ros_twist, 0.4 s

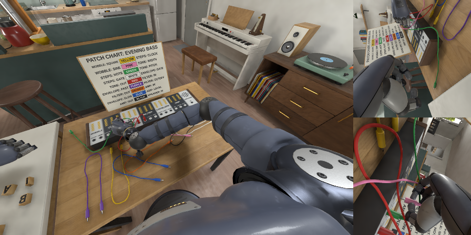R 580 87 93, 90 -22 -37, 24 97 0, 0, tips 18 35 107, 19 56 108, 6 46 62, -10 43 56, -22 42 51. L 507 440 176, 69 12 -71, -18 98 0, 11, tips 18 -29 107, 17 -65 108, 6 -44 74, -10 -41 66, -22 -39 60. Base. Camera 120 -28 606, 58 -24 -78, -38 -93 0

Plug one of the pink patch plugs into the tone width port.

right_twist: {linear: {x: 0.000, y: 0.000, z: -0.015}, angular: {x: 0.00, y: 0.00, z: -0.02}}
right_gripper: {position: 0.000}
right_thumb: {thumb_x: 0.000, thumb_y: 0.000, thumb_z: 0.000}
right_index: {index_x: 0.000, index_y: 0.000, index_z: 0.000}
right_middle: {middle_x: 0.000, middle_y: 0.000, middle_z: 0.000}
right_ring: {ring_x: 0.000, ring_y: 0.000, ring_z: 0.000}
right_little: {little_x: 0.000, little_y: 0.000, little_z: 0.000}
left_twist: {linear: {x: 0.000, y: 0.000, z: 0.000}, angular: {x: 0.00, y: 0.00, z: 0.00}}
left_gripper: {position: 0.011}
left_thumb: {thumb_x: 0.000, thumb_y: 0.000, thumb_z: 0.000}
left_index: {index_x: 0.000, index_y: 0.000, index_z: 0.000}
left_middle: {middle_x: 0.000, middle_y: 0.000, middle_z: 0.000}
left_ring: {ring_x: 0.000, ring_y: 0.000, ring_z: 0.000}
left_little: {little_x: 0.000, little_y: 0.000, little_z: 0.000}
cmd_vel: {linear: {x: 0.000, y: 0.000}, angular: {z: 0.000}}
